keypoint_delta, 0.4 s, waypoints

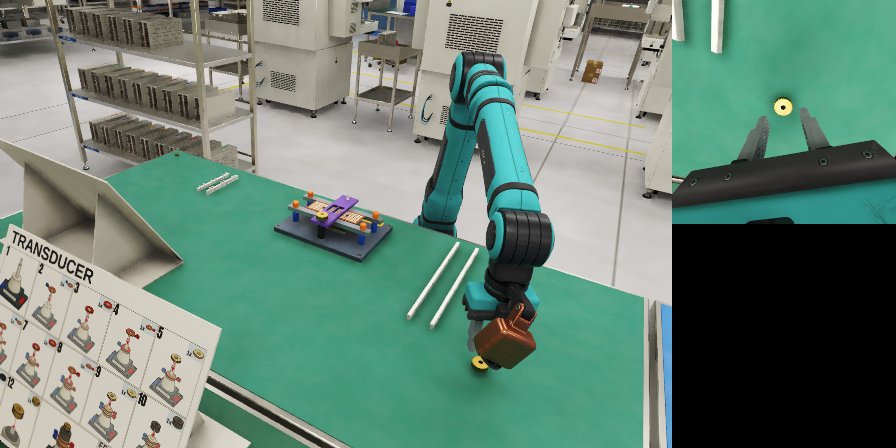R 305 598 627, -1 100 0, 100 1 0, 43. Camera 1460, 3 50 86, 100 -6 0

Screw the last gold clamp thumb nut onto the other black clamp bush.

R500546501499499500499499500
